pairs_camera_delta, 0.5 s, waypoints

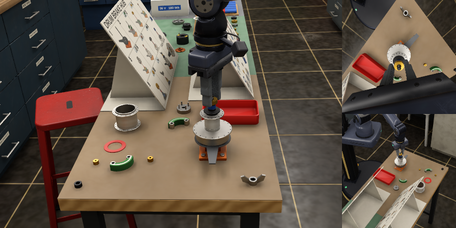R 91 -37 947, 6 87 48, -58 43 -70, 29. Camera 573, -7 -87 -48

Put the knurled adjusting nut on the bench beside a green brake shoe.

position x=+0 y=+0 z=+0 rotation rx=+0.9 ry=+10.5 rz=+5.8 grip=+10
